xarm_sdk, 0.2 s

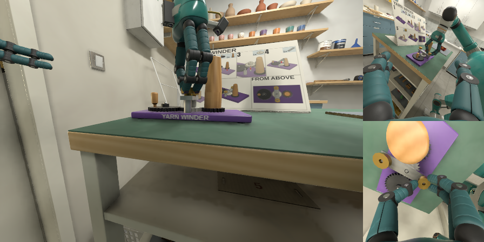R 433 2 70, 0 -1 -100, -92 -40 0, 18, tips 0 -19 145, 12 16 146, -12 17 146. L 407 315 156, 33 -94 -7, -88 -33 33, 126, tips 0 75 145, 12 -74 147, -12 -74 147. Base. Camera 182 4 44, 98 4 -18, 4 -100 0
right.set_servo_cartesian([433.1, 1.9, 70.2, 179.8, -0.5, -66.7])
right.set_gripper_position(123)
right.move_thumb(0.0, -19.0, 144.7)
right.move_index(11.5, 15.7, 145.7)
right.move_middle(-11.5, 16.9, 145.8)
left.set_servo_cartesian([407.0, 315.0, 156.3, 101.8, -70.2, 8.2])
left.set_gripper_position(850)
left.move_thumb(0.0, 75.1, 145.4)
left.move_index(11.5, -74.1, 146.5)
left.move_middle(-11.5, -74.1, 146.5)
base.move(0.0, 0.0, 0.0)

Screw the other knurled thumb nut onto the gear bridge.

right.set_servo_cartesian([433.2, 1.3, 70.5, 180.4, -0.6, -94.7])
right.set_gripper_position(23)
right.move_thumb(0.0, -11.5, 142.1)
right.move_index(11.5, 11.2, 144.1)
right.move_middle(-11.5, 11.6, 144.4)
left.set_servo_cartesian([407.0, 314.9, 156.2, 101.8, -70.2, 8.1])
base.move(-0.2, 0.0, 0.0)
